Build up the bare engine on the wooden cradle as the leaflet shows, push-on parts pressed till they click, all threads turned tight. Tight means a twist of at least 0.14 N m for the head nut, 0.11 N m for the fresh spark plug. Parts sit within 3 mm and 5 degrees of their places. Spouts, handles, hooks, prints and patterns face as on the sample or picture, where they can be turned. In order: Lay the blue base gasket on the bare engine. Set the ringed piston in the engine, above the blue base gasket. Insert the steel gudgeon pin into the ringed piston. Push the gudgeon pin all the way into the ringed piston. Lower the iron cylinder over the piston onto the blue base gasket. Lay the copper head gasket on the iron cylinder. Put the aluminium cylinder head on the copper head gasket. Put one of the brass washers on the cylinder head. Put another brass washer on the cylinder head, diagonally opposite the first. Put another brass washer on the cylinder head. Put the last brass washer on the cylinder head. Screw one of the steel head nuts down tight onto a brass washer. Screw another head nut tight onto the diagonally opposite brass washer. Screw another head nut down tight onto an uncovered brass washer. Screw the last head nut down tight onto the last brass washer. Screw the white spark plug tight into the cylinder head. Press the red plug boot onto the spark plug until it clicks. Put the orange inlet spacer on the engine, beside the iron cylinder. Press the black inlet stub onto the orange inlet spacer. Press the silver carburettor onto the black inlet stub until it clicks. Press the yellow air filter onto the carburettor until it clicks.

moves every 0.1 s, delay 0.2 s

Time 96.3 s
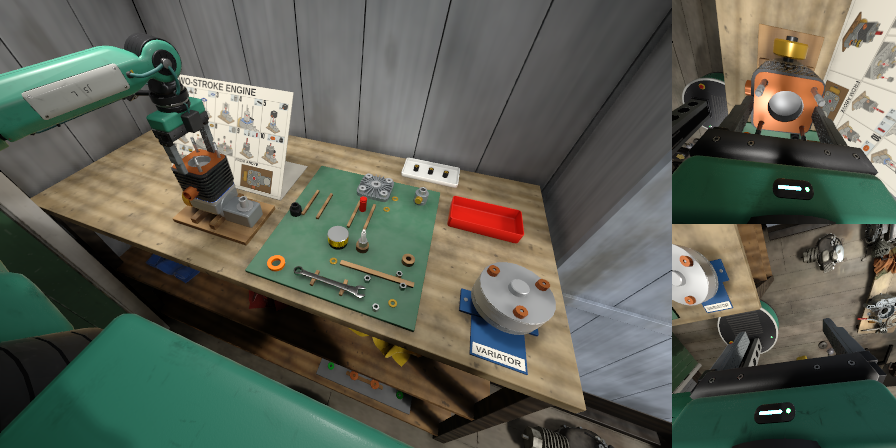C547 R632576269500600499593500463110e658544184 L418591387501600501536499593086e364544312 E522546

L500500501500500500494
hold
L501500503500500500494
hold
L502501505502500499494
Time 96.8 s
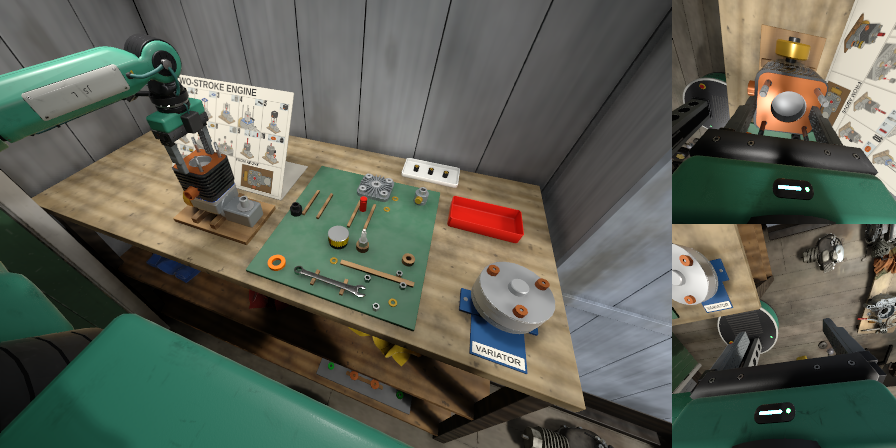C546 R632576270500600499593500463110e658544184 L418590387500600499536501593073e364544313 E522546

hold
L500500499501500500494
hold
L500500499500500499494
hold
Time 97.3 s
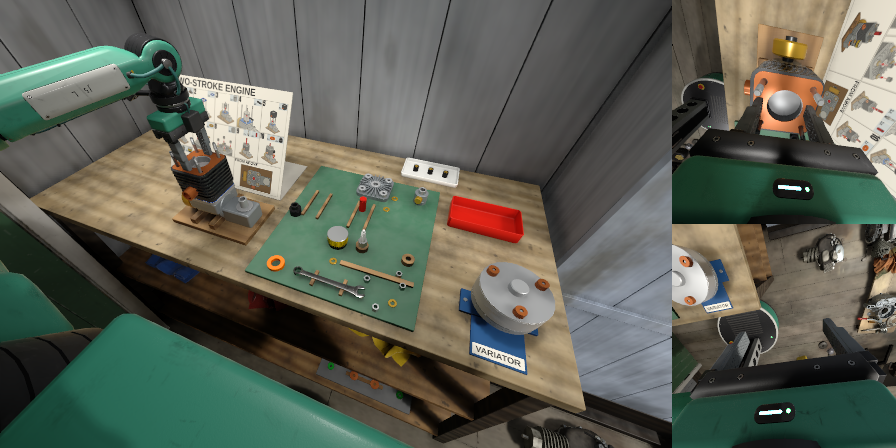C547 R632576269500600499593500463110e658544183 L418591387500600501536499593061e364544312 E522546

L500500499500500500494
hold
L500500499501500500494
hold
L499500499500500500494
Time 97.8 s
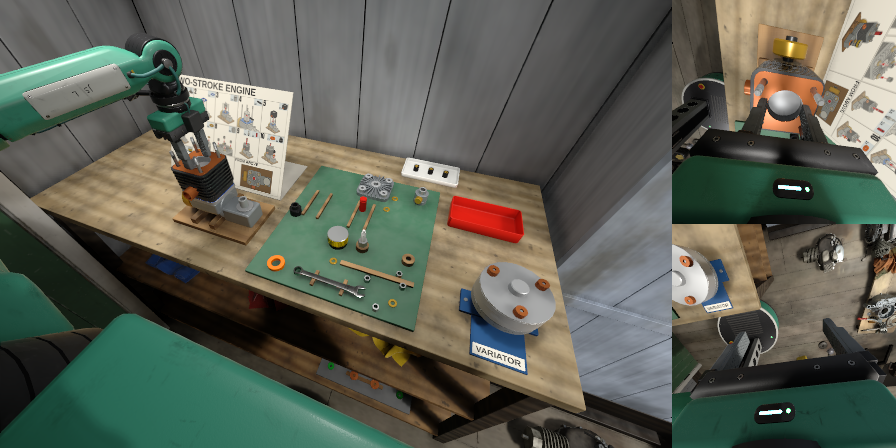C547 R632576269500600499593500463110e658544183 L418591387501600500536499593043e364544312 E522546

hold
L500500499500500500494
hold
L500500500500500499494
hold
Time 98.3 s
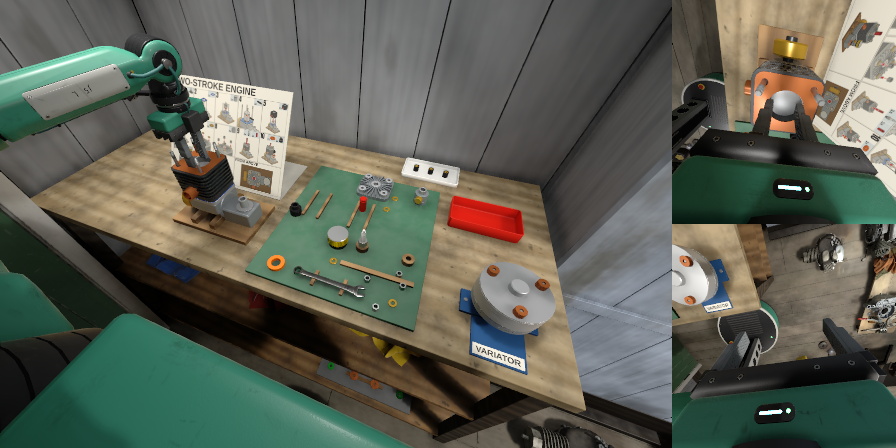C547 R632576269500600499593500463110e658544183 L418591387501600500536499593031e364544312 E522546

L499499499500500500494
hold
L500498498501500500494
L500499499
L500499499500500500496
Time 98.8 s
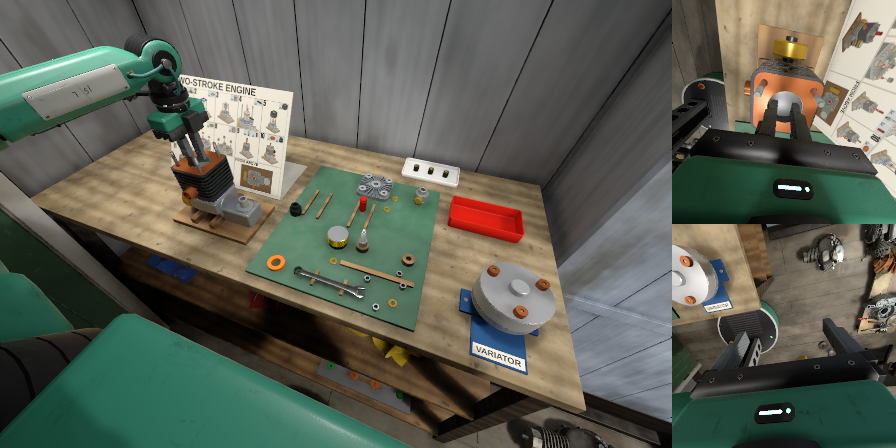C547 R632576269500600499593500463110e658544183 L418591387501600500536499593013e364544312 E522546

hold
L500499499500500500497
hold
hold
L500494499
